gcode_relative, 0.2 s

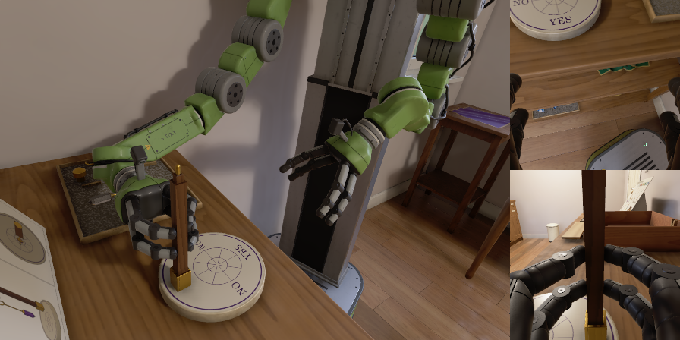R 640 16 111, 28 96 0, 96 -28 1, 10, tips 19 -13 146, 18 13 146, -18 13 146, -18 -13 146. L 361 89 85, 57 -40 -72, -54 -84 5, 126, tips 18 74 147, 18 -74 147, -18 -74 147, -18 74 147. Camera 882 277 430, -74 -45 -49, -56 82 10

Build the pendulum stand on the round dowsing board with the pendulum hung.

T1 G91 G1 X0.0 Y0.0 Z0.0 A0.0 B0.0 C0.0 S13.4
T1 M100 (thumb) 0.0 -16.9 7.0
T1 M100 (index) 0.0 24.4 11.1
T1 M100 (middle) 0.0 21.7 9.1
T1 M100 (ring) 0.0 -22.6 9.0
